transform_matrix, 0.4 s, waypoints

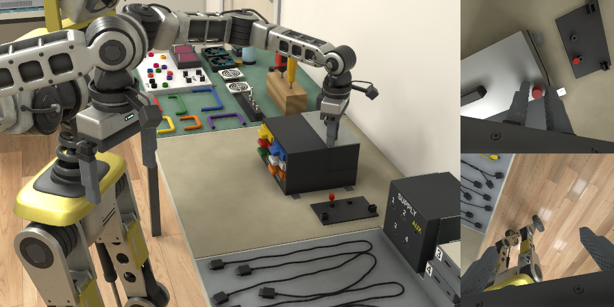R 290 -350 413, 0 0 -100, -29 -96 0, 110. L 499 362 145, 0 0 -100, -7 -100 0, 21. Base. Camera 691 -1079 931, -26 82 -50, 95 31 1
right matrix: 0.958 -0.288 0.001 0.290 -0.288 -0.958 0.004 -0.350 0.000 -0.004 -1.000 0.413; gripper: 0.110
left matrix: 0.998 -0.067 0.002 0.499 -0.067 -0.998 -0.004 0.362 0.002 0.003 -1.000 0.145; gripper: 0.021
base: 0.000 0.000 0.000

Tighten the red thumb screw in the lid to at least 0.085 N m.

left matrix: 0.659 0.752 0.004 0.498 0.752 -0.659 0.000 0.362 0.003 0.003 -1.000 0.145
